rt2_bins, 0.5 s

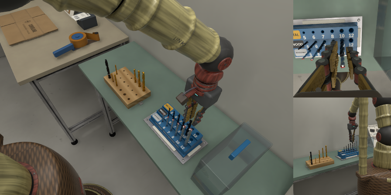R 647 -10 1025, 0 0 -100, 23 -97 0, 17. Camera 360 -275 1576, 25 59 -77, 92 -40 -1

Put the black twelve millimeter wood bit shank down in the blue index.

0 114 162 162 128 128 128 217
